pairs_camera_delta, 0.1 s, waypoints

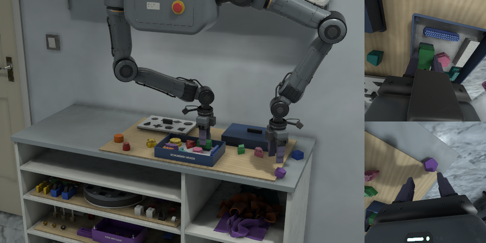R 372 140 2076, -1 94 34, 31 33 -89, 59. L 98 85 2293, 0 94 34, -38 31 -87, 35. Base. Camera 928, 1 -94 -34

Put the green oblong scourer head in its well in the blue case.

R: position x=+18 y=+19 z=-6 rotation rx=+0.1 ry=+0.0 rz=+0.0 | L: position x=-1 y=+3 z=+2 rotation rx=+0.1 ry=+0.0 rz=+0.0 grip=-34 | base forward=+0 left=+0 turn_left=+0.0
